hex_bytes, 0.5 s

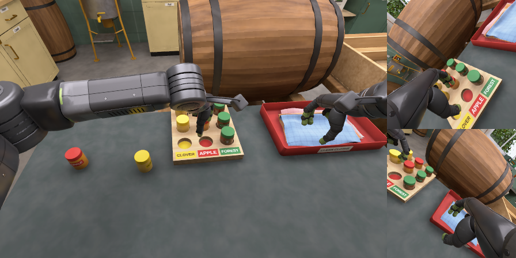R 317 360 334, 0 100 -1, -14 1 99, 52, tips 14 13 124, 24 79 125, 7 80 125, -10 41 66, -22 40 59. L 30 400 391, 0 100 0, -29 0 -96, 52, tips 14 -13 124, 24 -80 126, 6 -80 126, -10 -40 66, -21 -39 60. Base. Head -3 42. Camera 512, 0 73 68, 100 0 0

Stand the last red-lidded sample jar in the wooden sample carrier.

80080080080080080075180080080080080080080080080080080080080080080049C9A880580080080076F800800800800800800800800800800800800800800800800800800800800
